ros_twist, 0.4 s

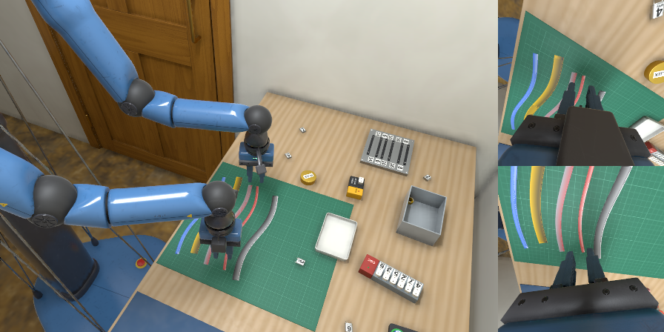R 532 23 63, 0 0 -100, 97 25 0, 24. L 531 289 61, 0 0 -100, 97 26 0, 24. Base. Camera 749 -393 907, -22 63 -74, 94 33 0

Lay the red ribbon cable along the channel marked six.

right_twist: {linear: {x: -0.001, y: 0.000, z: -0.007}, angular: {x: 0.00, y: 0.00, z: -0.03}}
right_gripper: {position: 0.024}
left_twist: {linear: {x: 0.004, y: -0.003, z: -0.005}, angular: {x: 0.00, y: 0.01, z: 0.04}}
left_gripper: {position: 0.024}
cmd_vel: {linear: {x: 0.000, y: 0.000}, angular: {z: 0.000}}
